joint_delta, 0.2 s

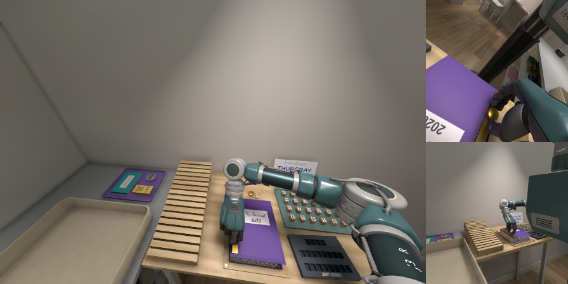R joints 78 37 -90 101 113 -96 -108, 389 -79 75, 1 1 -100, -99 12 -1, 24, tips 15 27 124, 24 66 125, 6 66 125, -10 40 66, -21 39 60. Torso joints 646. Base. Camera 143 -3 608, 84 0 -55, 0 -100 0

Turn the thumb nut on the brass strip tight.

R576424400505471434287495t500500500i500495500m500496500l500500500 T499 B500500500
